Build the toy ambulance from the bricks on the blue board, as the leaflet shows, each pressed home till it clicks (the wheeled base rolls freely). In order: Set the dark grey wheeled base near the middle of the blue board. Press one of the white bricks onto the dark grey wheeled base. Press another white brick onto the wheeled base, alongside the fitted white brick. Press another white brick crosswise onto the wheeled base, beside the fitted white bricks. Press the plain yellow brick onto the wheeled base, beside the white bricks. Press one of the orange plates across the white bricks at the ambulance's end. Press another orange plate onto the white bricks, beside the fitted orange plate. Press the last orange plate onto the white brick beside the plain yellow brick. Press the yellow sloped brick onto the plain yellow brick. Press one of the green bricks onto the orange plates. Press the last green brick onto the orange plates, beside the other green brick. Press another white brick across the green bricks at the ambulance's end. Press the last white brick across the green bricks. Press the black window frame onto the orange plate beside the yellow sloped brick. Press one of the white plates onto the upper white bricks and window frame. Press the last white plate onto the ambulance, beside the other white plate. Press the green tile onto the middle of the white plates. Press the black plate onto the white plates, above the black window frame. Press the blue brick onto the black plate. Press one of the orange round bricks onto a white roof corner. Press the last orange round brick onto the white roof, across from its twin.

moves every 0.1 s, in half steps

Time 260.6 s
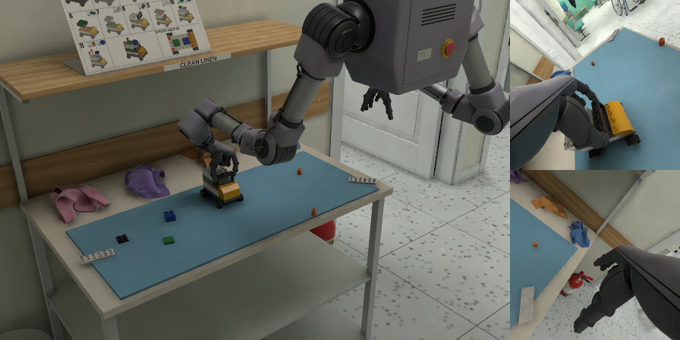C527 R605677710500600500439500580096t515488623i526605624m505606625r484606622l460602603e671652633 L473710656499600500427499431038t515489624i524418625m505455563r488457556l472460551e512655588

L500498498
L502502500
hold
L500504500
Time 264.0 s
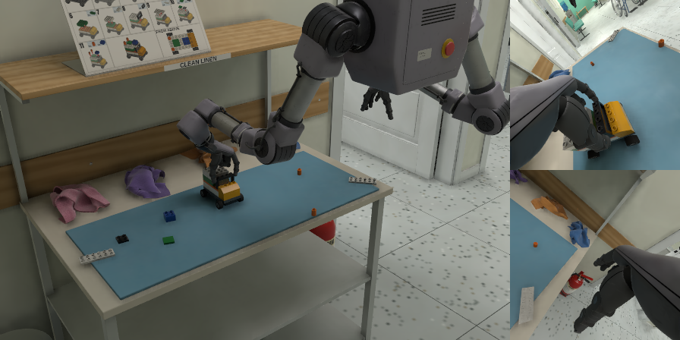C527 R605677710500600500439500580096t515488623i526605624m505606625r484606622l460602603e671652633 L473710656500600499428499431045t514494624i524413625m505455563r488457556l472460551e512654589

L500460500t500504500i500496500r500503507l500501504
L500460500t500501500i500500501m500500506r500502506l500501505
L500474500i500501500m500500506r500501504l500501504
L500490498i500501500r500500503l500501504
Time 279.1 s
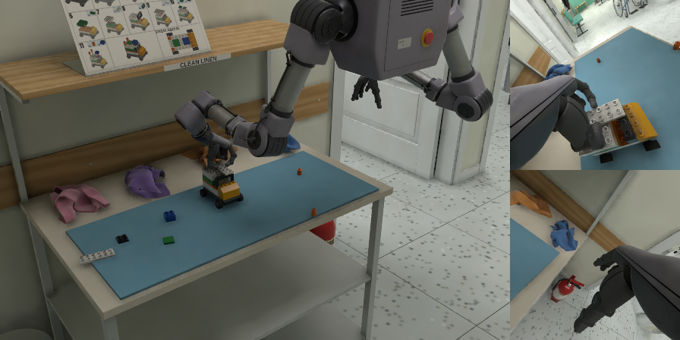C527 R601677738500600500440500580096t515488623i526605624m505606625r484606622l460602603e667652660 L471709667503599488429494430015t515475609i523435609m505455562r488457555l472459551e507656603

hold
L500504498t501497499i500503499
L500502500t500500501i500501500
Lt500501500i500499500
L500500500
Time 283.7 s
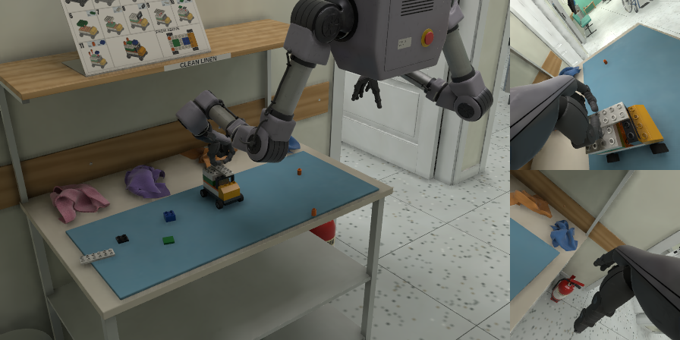C527 R601677738500600500440500580096t515488623i526605624m505606625r484606622l460602603e667652660 L471705667500600500433500426002t516465608i522441609m505457574r489460566l473462559e507656594

L473472467500482500500t500511501i501490500
L456482448500472500500t500511501i501489500
L445494433500464498500t500508499i501490500
L441500431502462498500t500507499
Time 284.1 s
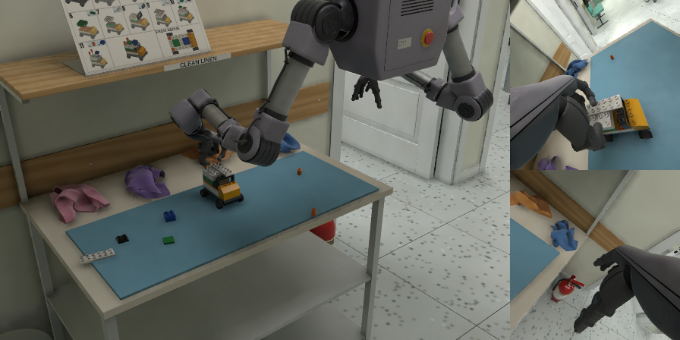C527 R601677738500600500440500580096t515488623i526605624m505606625r484606622l460602603e667652660 L463701658500600500446500416021t516478609i523429609m505457574r489460566l473462559e500651579

L440504426502460500500t500504500
L442506427502460500500
L442508429502460500500t500501500
L441510431502462500500
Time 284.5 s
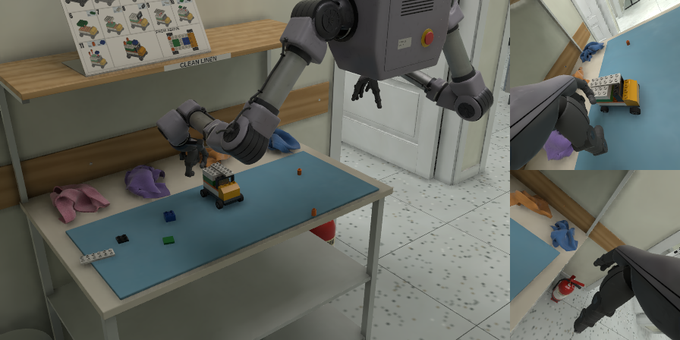C527 R601677738500600500440500580096t515488623i526605624m505606625r484606622l460602603e667652660 L451702643501600501472501404026t516482609i523426609m505457574r489460566l473462559e493638560

L440514428502462500500
L440516426502460500500
L440516426500460500500
L441516431500462500500
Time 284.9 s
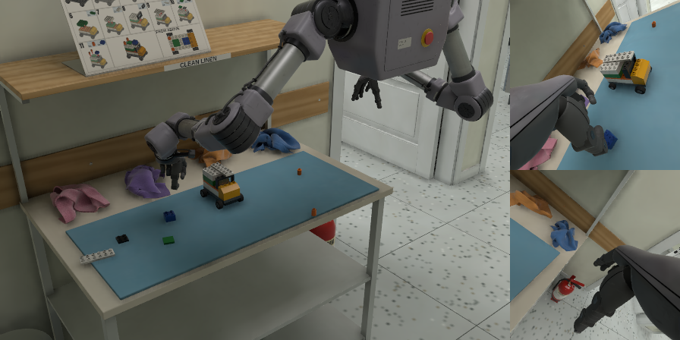C527 R601677738500600500440500580096t515488623i526605624m505606625r484606622l460602603e667652660 L439705629501600502499502400026t515482608i523425609m505457574r489460566l473462559e488626550

L442520429502460500500
L444522429502460502500
L444524429500462502500
L440526428500462502500
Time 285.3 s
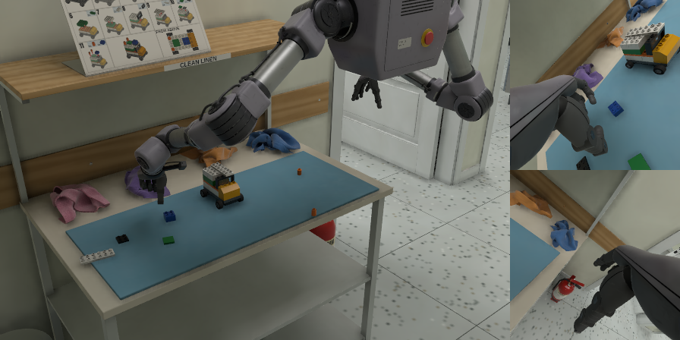C527 R601677738500600500440500580096t515488623i526605624m505606625r484606622l460602603e667652660 L427709614500600502527502404026t515482608i523425609m505457574r489460566l473462559e486619546

L439528430500462502500
L443532433500462500500
L452536441500466500500
L462538453500474502500
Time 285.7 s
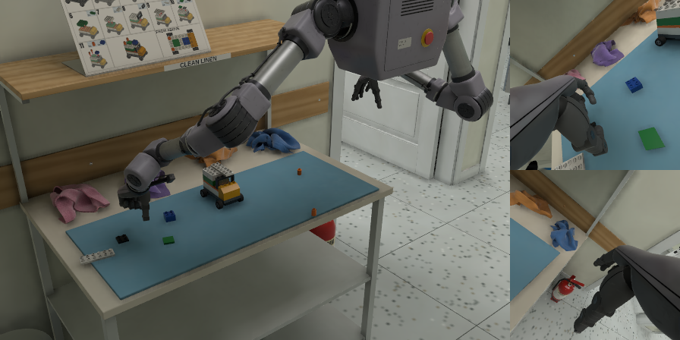C527 R601677738500600500440500580096t515488623i526605624m505606625r484606622l460602603e667652660 L416714602499600503549503413026t515482608i523425609m505457574r489460566l473462559e487622548

L475536469500482502500
L488530486
L495516495
hold
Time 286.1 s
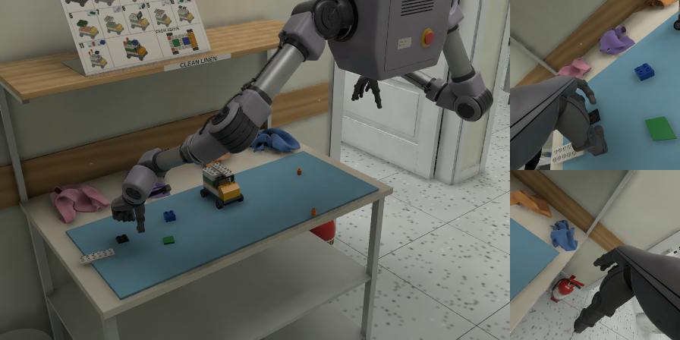C527 R601677738500600500440500580096t515488623i526605624m505606625r484606622l460602603e667652660 L411721596499600503558503419026t515482608i523425609m505457574r489460566l473462559e487627552

hold
hold
L500500500500498500500 B500502500
B500511500
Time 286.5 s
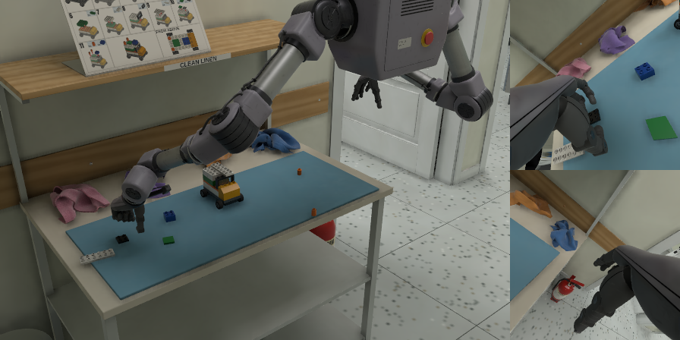C527 R601677738500600500440500580096t515488623i526605624m505606625r484606622l460602603e667652660 L411721596499600503558503419026t515482608i523425609m505457574r489460566l473462559e487627552

B500526500
B500541500
L493496495 B500553500
B500558501
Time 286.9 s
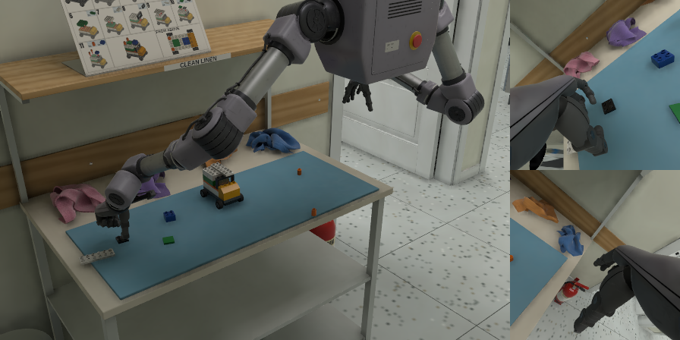C527 R592677731500600500440500580096t515488623i526605624m505606625r484606622l460602603e655652651 L402721589498600503559503419026t515482608i523425609m505457574r489460566l473462559e476627543

B500557501
B500549500
B500538500
B500522500
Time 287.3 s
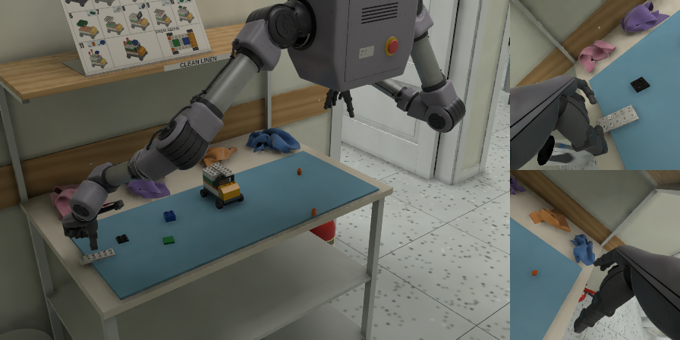C527 R572678716500600500440500580096t515488623i526605624m505606625r484606622l460602603e638652638 L382721574498600502559503419026t515482608i523425609m505457574r489460566l473462559e459627531

hold
hold
hold
hold
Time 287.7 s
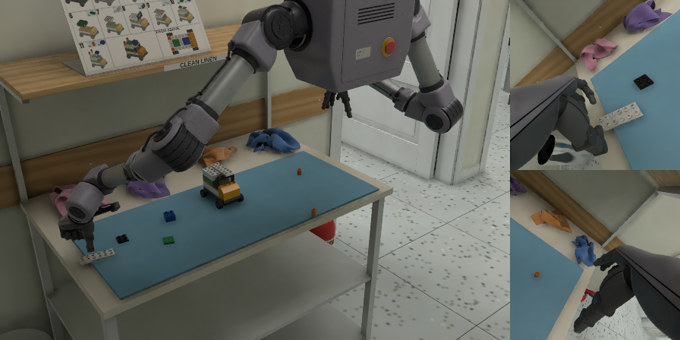C527 R571677715501600500440500580096t515488623i526605624m505606625r484606622l460602603e637652637 L382721574499600503559503419026t515482608i523425609m505457574r489460566l473462559e458627530

hold
hold
hold
L510510510
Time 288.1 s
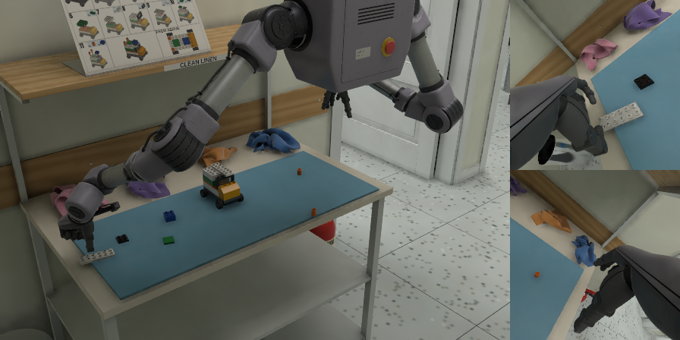C527 R571677715500600500440500580096t515488623i526605624m505606625r484606622l460602603e637652638 L381721574498600503559503419026t515482608i523425609m505457574r489460566l473462559e458627529

L519520518
L523534520
L518542515
L511544508
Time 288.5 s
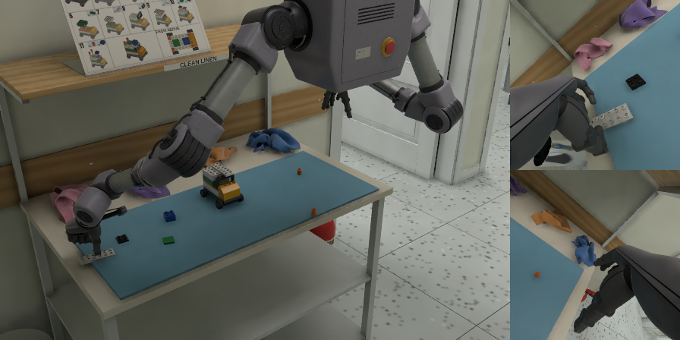C527 R571677715500600500440500580096t515488623i526605624m505606625r484606622l460602603e637652637 L385727577499600503559503419026t515482608i523425609m505457574r489460566l473462559e461633533

L506542503
L502538500
L500530500
L500516500
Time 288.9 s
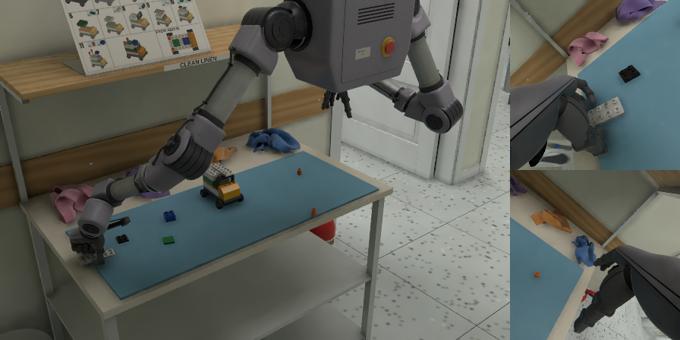C527 R571677715500600500440500580096t515488623i526605624m505606625r484606622l460602603e637652637 L386735577499600503559503419026t515482608i523425609m505457574r489460566l473462559e461638539

hold
hold
hold
L500498500t500495501i500503500
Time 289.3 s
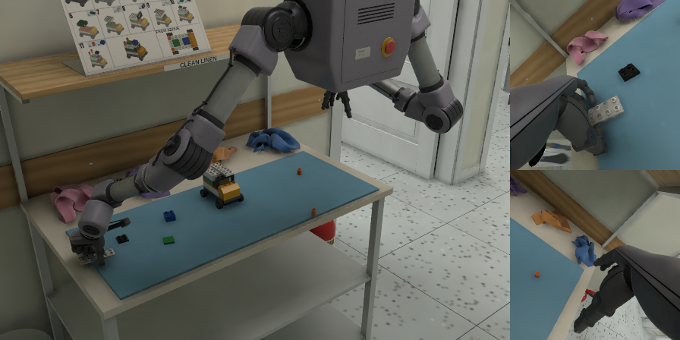C527 R571677715500600500440500580096t515488623i526605624m505606625r484606622l460602603e637652637 L386735577499600503559503419026t516482608i523426609m505457574r489460566l473462559e461638540

L500496500t499492501i499507500
Lt500489500i499510500
L500498500t500490500i499511500
Lt500495500i500502500
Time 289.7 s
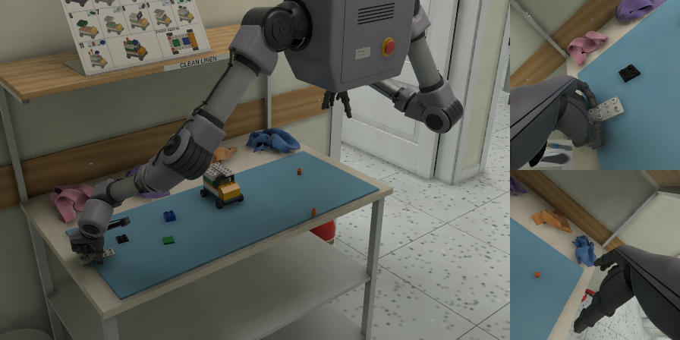C527 R571677715500600500440500580096t515488623i526605624m505606625r484606622l460602603e637652637 L386735577498600503559503419014t515474609i523433611m505457574r489460566l473462559e461638539

Lt500503499i500501499m500500499r500500499
Lt501502498i500503497m500500497r500500497l500500498
hold
Lt501497499i500505499m500500497r500500497l500500497
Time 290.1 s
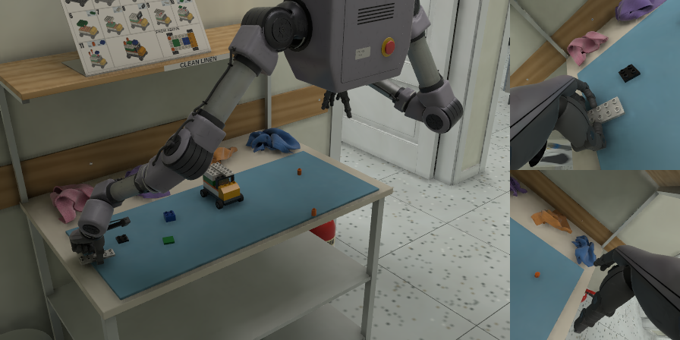C527 R571677715500600500440500580096t515488623i526605624m505606625r484606622l460602603e637652637 L386735577498600503559503419016t516477608i523435608m505457572r489460564l473462558e461638539

Lt500496499i500503500m500500497r500500497
Li500504500m500500497r500500497l500500498
L500498500t500496499m500500497r500500497l500500498
L502486502m500500497l500500498
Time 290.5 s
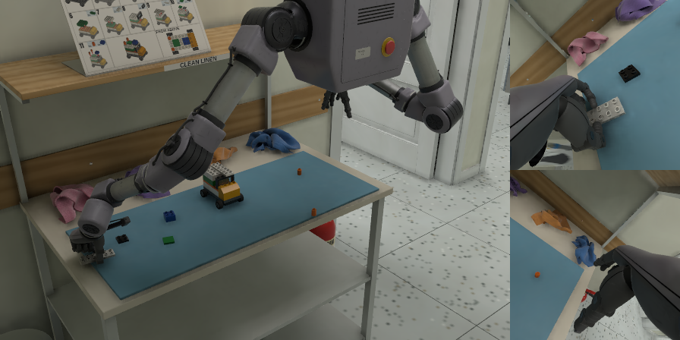C527 R571677715500600500440500580096t515488623i526605624m505606625r484606622l460602603e637652637 L386734577499600503559503419015t515475608i523435610m505456568r489460560l473462555e461637539

L506472509500504498500i500505498m500500497r500499498l500500498
L522458526502512498500t500495499i499506498m500500497r500499498l500499498
L539452545502522498500
L556452561502530498500m500499498r500499498l500499498
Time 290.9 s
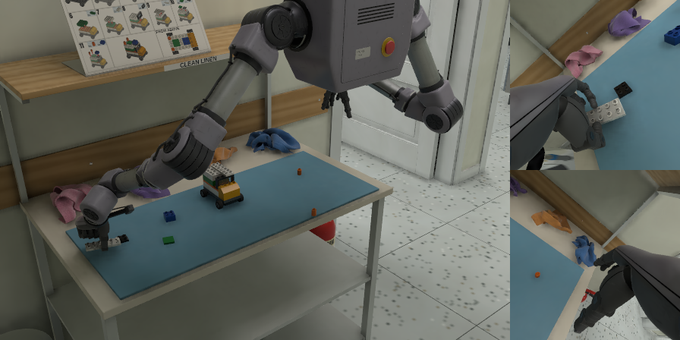C527 R571677715500600500440500580096t515488623i526605624m505606625r484606622l460602603e637652638 L391726584500600503550503413015t515475609i522435610m505456565r488459558l473461553e462634532

L565454570504534499500
L570458575504536499500
L572464578505536497500m500499499r500499499l500499499
L571468580505536497500
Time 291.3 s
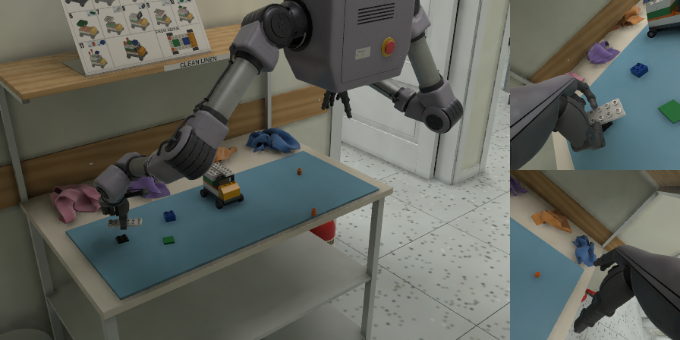C527 R571677715500600500440501580096t515488623i526605624m505606625r484606622l460602603e637652637 L405717599502600506527505404015t515475609i522435610m505455563r488458556l472461551e464631527

L571470580505538495500
L570470577503538494500
L571470580503538496500
L571474580503538496500
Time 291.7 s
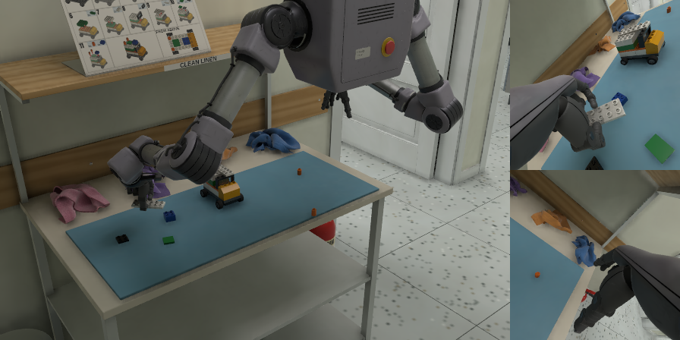C527 R571677715500600500440500580096t515488623i526605624m505606625r484606622l460602603e637652637 L420711615505600507501507400015t515475609i522435610m505455563r488458556l472460551e467636531

L571476580503538494500
L569476579503538494500
L571478582503538494500
L569480579503536496500
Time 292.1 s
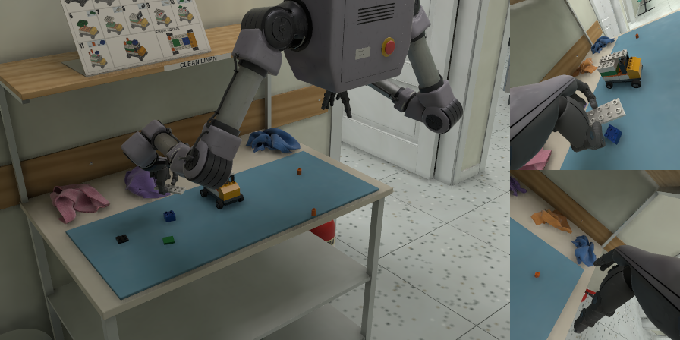C527 R571677715501600500440500580096t515488623i526605624m505606625r484606622l460602603e636652637 L435707631510599506475509404015t515475609i522435610m505455563r488458556l472460551e472646543

L573480582503538496500
L571484580501538496500
L571486580501538494500
L571488582499538494500
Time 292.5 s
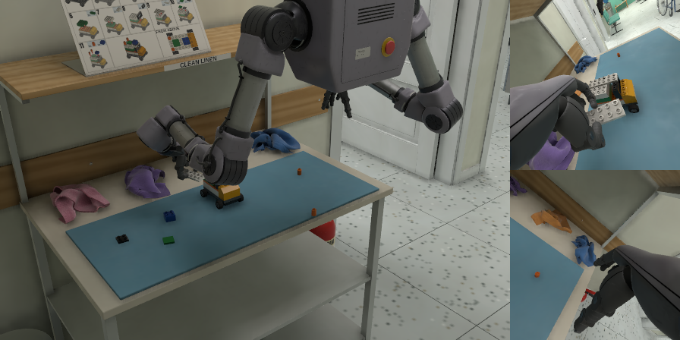C527 R571677715501600500440500580096t515488623i526605624m505606625r484606622l460602603e636652637 L450704647514599505450511414015t515475609i522435610m505455563r488458556l472460551e481656563

L568490577499536496500
L559494567499532496500
L549500555501526496500
L536508539500518498500
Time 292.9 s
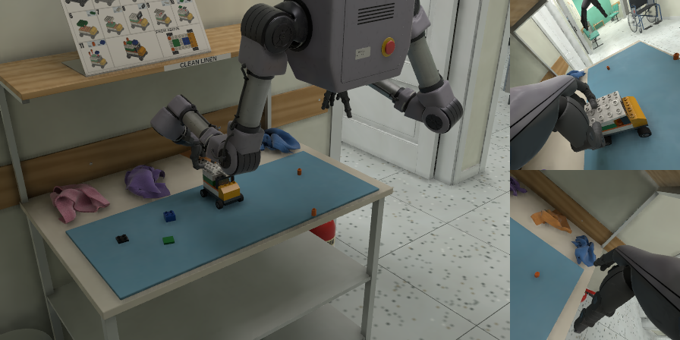C527 R571677715501600500440500580096t515488623i526605624m505606625r484606622l460602603e636652637 L462703660517598501433513426015t515475609i522435610m505455563r488458556l472460551e489659584

L524512525500512500500
L510510512498506500500
hold
hold
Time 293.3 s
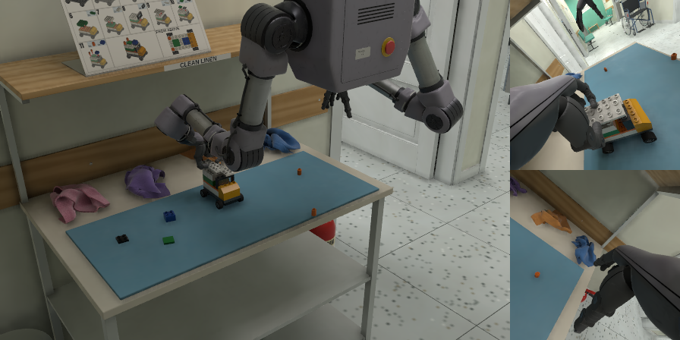C527 R571677715500600500440500580096t515488623i526605624m505606625r484606622l460602603e637652637 L464704663518598500431512429015t515475609i522435610m505455563r488458556l472460551e491659590

hold
L504506499504500503500
L505512497505500505500
L505514497
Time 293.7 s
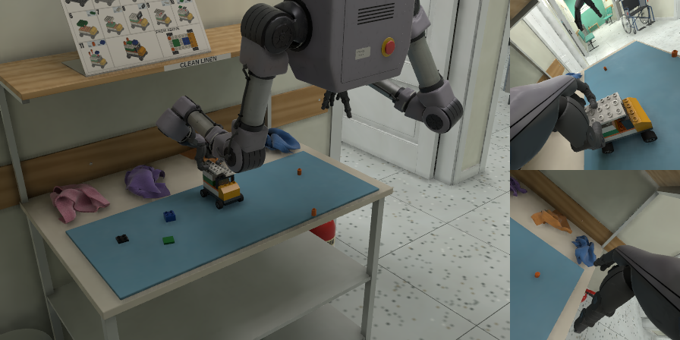C527 R571677715500600500440500580096t515488623i526605624m505606625r484606622l460602603e637652637 L464705662516599501430512429015t515475609i522435610m505455563r488458556l472460551e492660589

L502512498
L502510502
L504508503
L502506500
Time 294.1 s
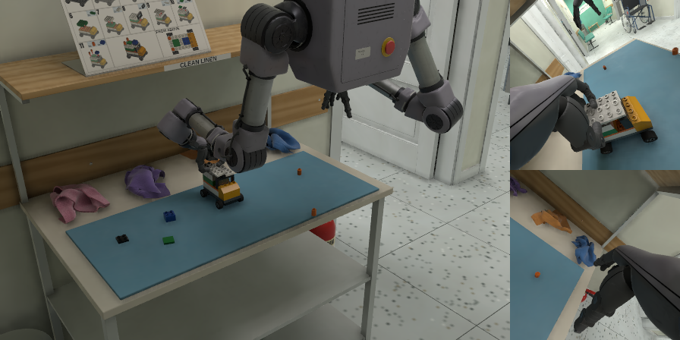C527 R571677715500600500440500580096t515488623i526605624m505606625r484606622l460602603e637652637 L465708663515599502430512429015t515475609i522435610m505455563r488458556l472460551e493660589

L500506500
L500506498
L500506500
Lt502495498i500506497r500499500
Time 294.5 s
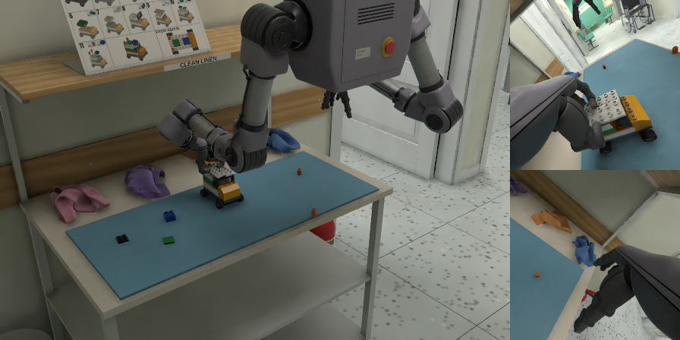C527 R571677715500600500440500580096t515488623i526605624m505606625r484606622l460602603e637652637 L465709662515599502430512429015t515475609i522435610m505455563r488458556l472460551e493660589

L500504500
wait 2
L502502500
L502504500
L502506500
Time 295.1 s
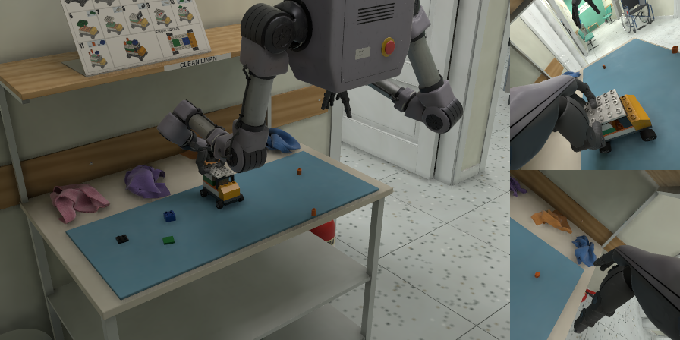C527 R571677715500600500440500580096t515488623i526605624m505606625r484606622l460602603e637652637 L464709662515599502430512429015t515475608i523435610m505455563r488457556l472460551e493660589

L502508500
hold
hold
hold
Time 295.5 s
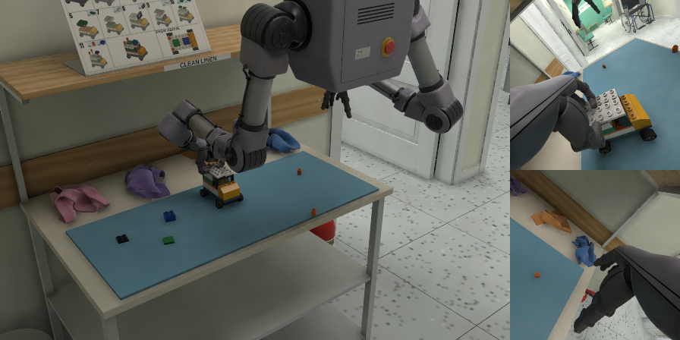C527 R571677715500600500440500580096t515488623i526605624m505606625r484606622l460602603e637652637 L464709663515599502430512429015t515475608i523435610m505455563r488457556l472460551e493660589

L502504500t501498500i500504499
L502502502t500499500i500501500
L502500502t500501500i500499500
L504498501
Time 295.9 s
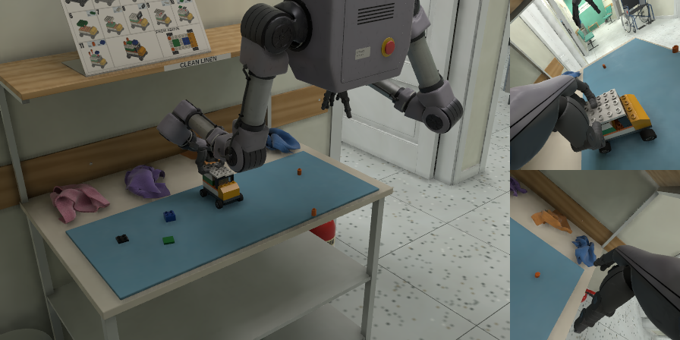C527 R571677715500600500440500580096t515488623i526605624m505606625r484606622l460602603e637652637 L464709663515599502430512429016t515475608i523434610m505455563r488457556l472460551e493660590

L504488501t500502500i500498500
L502478500t500502500i500498500
L498482500t500505500i500495500m500500501
L498494500t500503500i500495500m500501505r500502504l500501504
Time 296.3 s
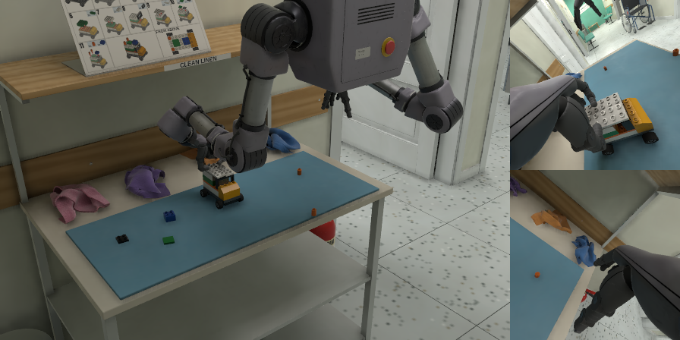C527 R571677715500600500440500580096t515488623i526605624m505606625r484606622l460602603e637652637 L465706663515599502430512429022t515479608i523430610m505455564r488457556l472460551e493660589

Lm500500506r500501505l501502505
Lt501499500m500500506r500501505l501502506
Li500500499m500500505r500501505l500501505
Lm500501504r500501504
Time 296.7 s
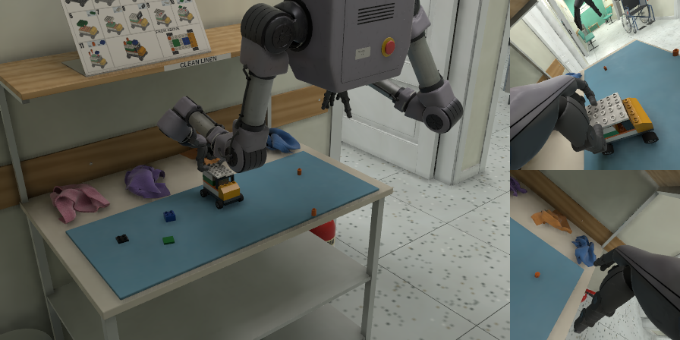C527 R571677715500600500440500580096t515488623i526605624m505606625r484606622l460602603e637652637 L465706663515599502430512429023t515479608i523428610m505455570r488458562l473463557e493660589

L500500500499500504500t500496500i500504499m500501504r500502504l500500502
L502498498498496512500t500493500i499507500
L505498497499494518500t500490500i499510500
L505500497498494522500t500491500i499511500
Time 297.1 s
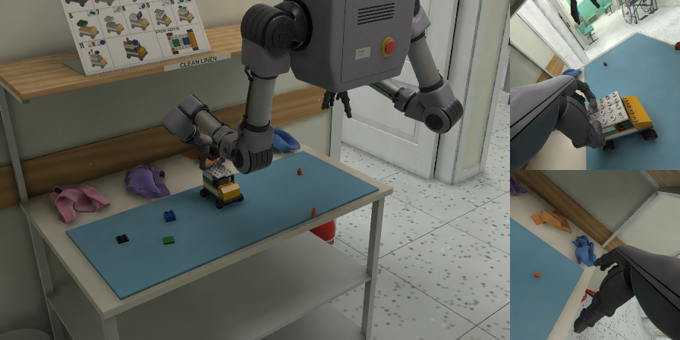C527 R571677715500600500440500580096t515488623i526605624m505606625r484606622l460602603e637652637 L465706663508600502431507428013t516473608i523435610m505456574r489460566l473463559e497660589

L500500498497496518500i500505500
L500500500t500496500i500505500
Lt500496500
Lt500502499i499506498m500500499
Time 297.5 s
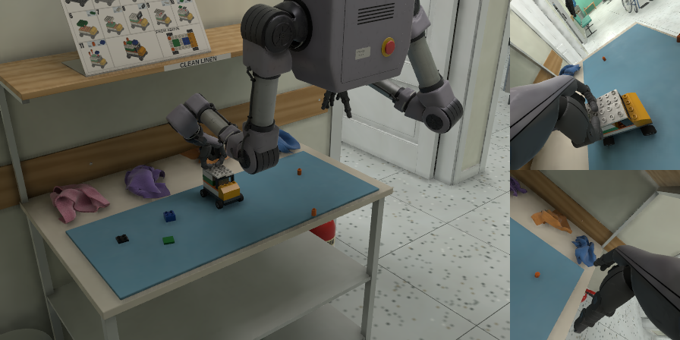C527 R571677715500600500440500580096t515488623i526605624m505606625r484606622l460602603e637652637 L464706662501600500432501426002t516466608i522442610m505456574r489460566l473463559e501661590

Lt500503500i500501500m500501500
Lt500499500m500501500
L500502500t500496499i500502499
L500506500t501489496i499509495m500500497r500499498l500500498
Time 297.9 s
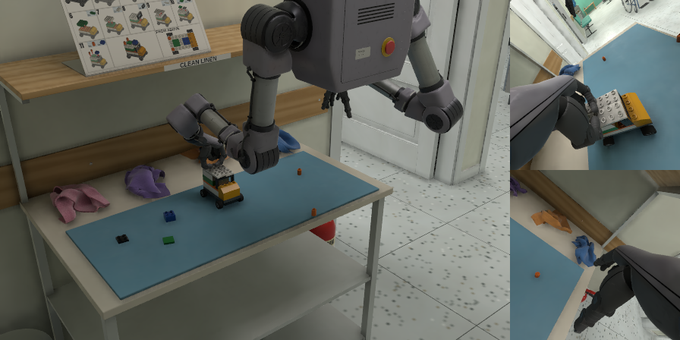C527 R571677715500600500440500580096t515488623i526605624m505606625r484606622l460602603e637652637 L464706662501600500432501426000t516465608i522446608m505457574r489460566l473463559e501661590

L502510500t500498500i500499500m500499500r500499500l500500501
L500512500r500500501l500500501
L500514498l500500501
L501516496
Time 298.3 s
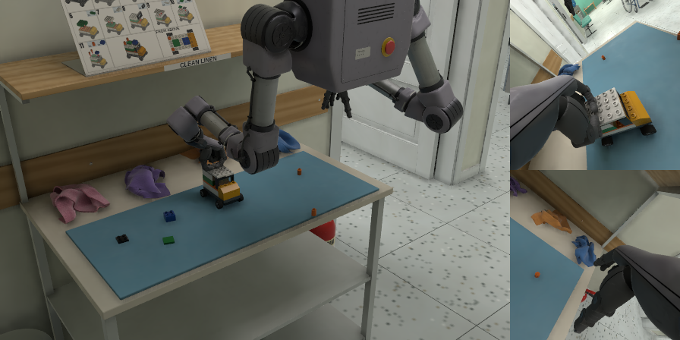C527 R571677715500600500440500580096t515488623i526605624m505606625r484606622l460602603e637652637 L464708662501600501432501426000t516463608i522445608m505456574r489460566l473463560e501661590

L503520492498500500500t500501501i500499502
L506526489496500499500
L506530487t500499501i500500501r500500499
L506530487t501495499i500503499m500500497r500500497l500500498
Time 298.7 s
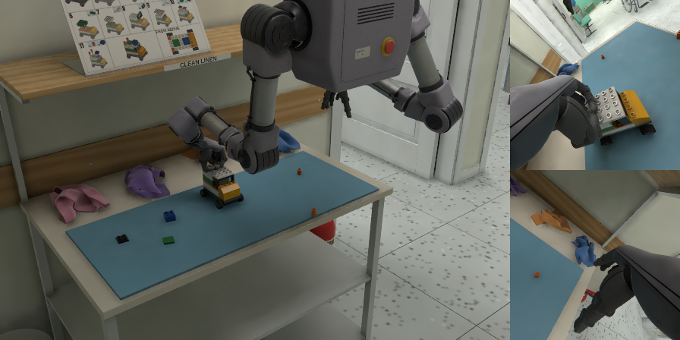C527 R570677715500600500440500580096t515488623i526605624m505606625r484606622l460602603e637652637 L465709662501600500432500426000t516462606i522445606m505456574r489460566l473463560e502661590

L506530487t501492498i499506498
L506528487496500499500t502489496i499509497m500500497r500500497l500500497
L504520491t501490497i499509498m500500497r500500497
L499508496500500502500m500500497r500500497l500500498
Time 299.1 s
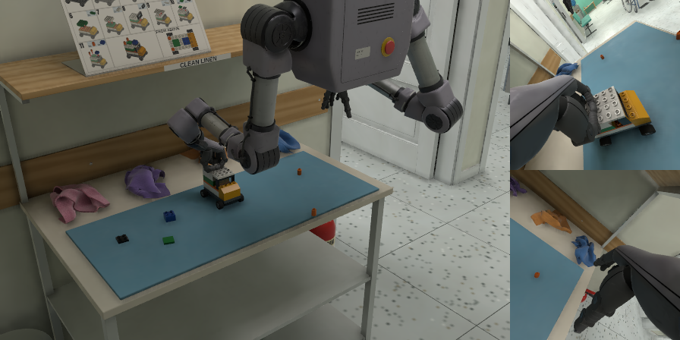C527 R571677715500600500440500580096t515488623i526605624m505606625r484606622l460602603e637652637 L465710662501600499433500426000t516457604i522447605m505456570r489460562l473463556e502661590

L498498500t501492498m500500497r500500497l500500498
L498492502t499506504i500496505m500500505r500500505l500500503
L498486502t500507503l500500504
L498484502m500500505
